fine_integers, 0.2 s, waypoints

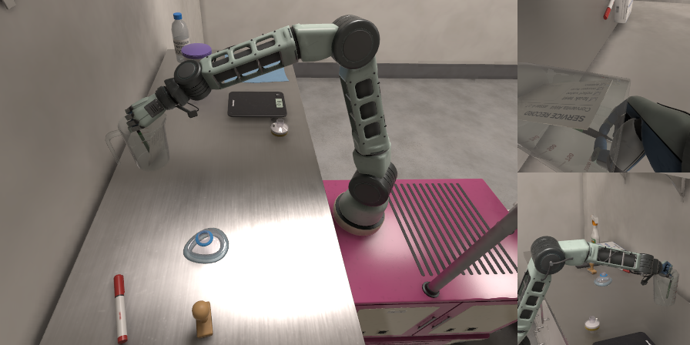R 1012 -97 127, 79 -29 -54, 36 93 3, 0, tips 15 29 90, 16 45 92, 5 37 55, -9 35 48, -18 35 44. Camera 695 560 619, -5 -69 -72, -100 4 3
101170,-9734,12699,4173,21118,-1850,0,1453,2870,9041,1602,4535,9183,533,3689,5469,-857,3528,4848,-1843,3475,4404

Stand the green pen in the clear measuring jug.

101129,-9579,11961,4461,22296,-1719,0,1554,3271,8831,1621,4121,8950,530,3690,5481,-866,3532,4849,-1801,3535,4325
